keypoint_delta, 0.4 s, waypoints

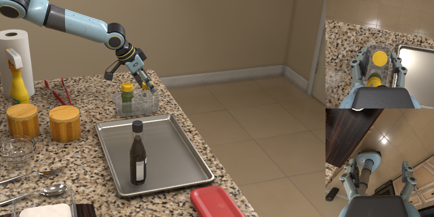R -439 588 523, 0 100 0, -47 0 -88, 104. L -31 682 1437, 48 85 21, 41 -1 -91, 58. Camera 774, 1 47 88, 100 -2 0

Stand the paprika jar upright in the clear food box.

R500500500 L490432495515499470485500533
